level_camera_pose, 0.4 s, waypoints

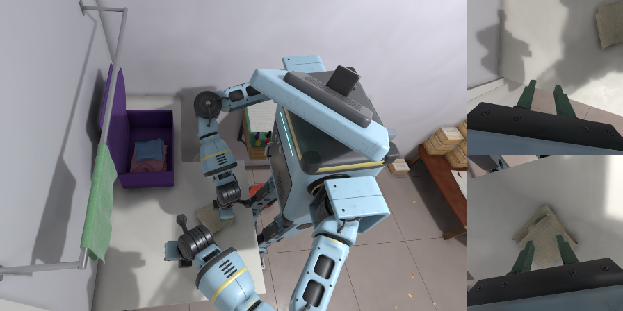R 97 1075 442, -1 100 4, 15 4 -99, 45. L -55 928 226, -26 96 5, 96 26 12, 36. Base. Camera 1139, 11 82 56, 99 -13 0
R524769360499600504515504401045 L486732307474596505596526512036 B500500500

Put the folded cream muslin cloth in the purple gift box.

R526770356498600505542506410045 L486732307474596505596525512036
